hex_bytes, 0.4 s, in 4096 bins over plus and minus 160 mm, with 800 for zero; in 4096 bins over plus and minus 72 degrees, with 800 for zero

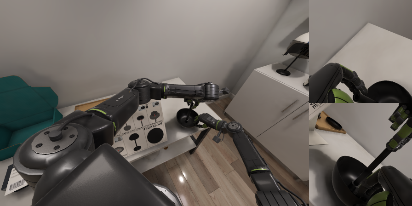R 274 624 397, -22 93 29, -57 -36 74, 0, tips 14 38 124, 24 50 124, 6 52 126, -10 43 56, -22 41 51. L 226 503 454, 2 100 0, 23 0 -97, 16, tips 15 -31 124, 23 -60 124, 6 -64 125, -10 -43 56, -22 -42 51. Base. Head 37 46. Camera 674, 0 73 69, 100 0 0

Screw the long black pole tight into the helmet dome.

7FE7FD7FF800800800FEA8008008008008008008008008008008008008008008008117EB7FA80D80B388D827FC81A80180D7F980C80D83C80180681E8857FF81C866800800800800800
